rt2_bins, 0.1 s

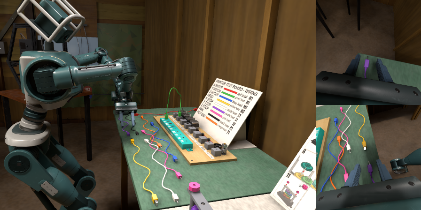R 377 -68 55, -1 -71 -70, -100 0 1, 44. L 381 361 54, 0 71 -71, 100 -1 -1, 44. Base. Camera 209 -1224 467, 26 93 -25, 97 -26 3

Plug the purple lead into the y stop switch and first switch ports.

0 128 128 128 128 128 128 204 128 128 128 128 128 128 204 128 128 128
